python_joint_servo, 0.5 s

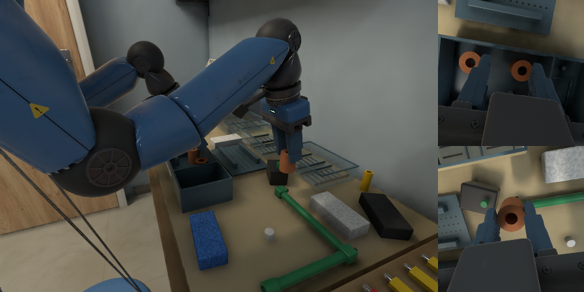R joints -18 22 94 -4 -102 17, 583 -66 128, 25 1 -97, 1 -100 -1, 33. L joints -24 -10 128 -11 -93 21, 426 105 117, 45 0 -89, 0 -100 0, 49. Torso joints 650. Base. Camera 288 -417 347, 32 85 -42, 93 -36 -2
right.servo_j([-0.320, 0.380, 1.638, -0.073, -1.776, 0.289])
right.gripper.move(0.033)
left.servo_j([-0.422, -0.183, 2.241, -0.185, -1.620, 0.372])
left.gripper.move(0.049)
torso.move(0.650)
base.move(0.000, 0.000, 0.000)

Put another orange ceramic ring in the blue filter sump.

right.servo_j([-0.585, 0.243, 1.917, -0.138, -1.947, 0.513])
right.gripper.move(0.000)
left.servo_j([0.072, -0.153, 2.267, 0.021, -1.767, -0.059])
left.gripper.move(0.050)
